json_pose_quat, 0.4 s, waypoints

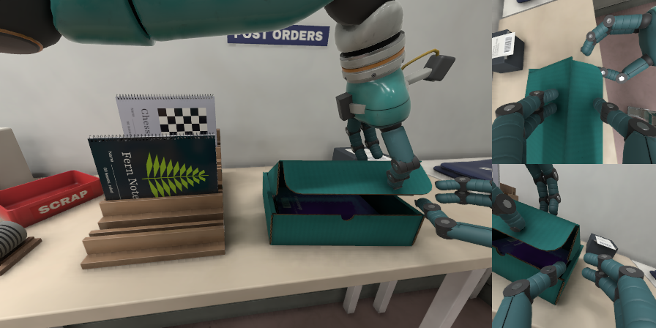R 466 -281 898, 95 26 -15, 30 -88 36, 23, tips 0 -20 145, 12 22 146, -12 19 146. L 485 -193 947, 24 -42 -87, -97 -4 -25, 50, tips 0 36 145, 12 -30 146, -12 -32 147. Base. Camera 200 4 1053, 93 4 -36, 4 -100 0
{"right": {"position": [0.466, -0.281, 0.898], "rotation": [0.032, 0.721, 0.238, 0.650], "gripper": 0.023, "thumb": [0.000, -0.020, 0.145], "index": [0.012, 0.022, 0.146], "middle": [-0.012, 0.019, 0.146]}, "left": {"position": [0.485, -0.193, 0.947], "rotation": [0.065, 0.680, -0.689, 0.243], "gripper": 0.050, "thumb": [0.000, 0.036, 0.145], "index": [0.012, -0.030, 0.146], "middle": [-0.012, -0.032, 0.147]}, "base": [0.000, 0.000, 0.000]}

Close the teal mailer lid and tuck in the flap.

{"right": {"position": [0.508, -0.319, 0.918], "rotation": [-0.011, 0.799, 0.239, 0.551], "gripper": 0.022, "thumb": [0.000, -0.019, 0.145], "index": [0.012, 0.019, 0.146], "middle": [-0.012, 0.019, 0.147]}, "left": {"position": [0.484, -0.193, 0.947], "rotation": [0.066, 0.680, -0.689, 0.243], "gripper": 0.039, "thumb": [0.000, 0.029, 0.144], "index": [0.012, -0.026, 0.146], "middle": [-0.012, -0.028, 0.146]}}
